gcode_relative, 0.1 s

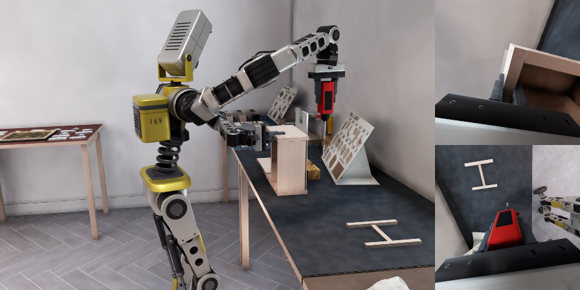R 445 -401 1239, 1 0 -100, -98 18 -1, 42. L 467 -86 1044, 96 -29 1, 0 -1 -100, 16. Base. Camera -369 -1477 1432, 35 90 -25, 93 -37 -3

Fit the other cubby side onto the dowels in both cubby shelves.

T1 G91 G1 X0.0 Y0.0 Z0.0 A0.0 B0.0 C0.0 S32.0
T2 G91 G1 X0.0 Y0.0 Z0.0 A0.0 B0.0 C0.0 S0.0
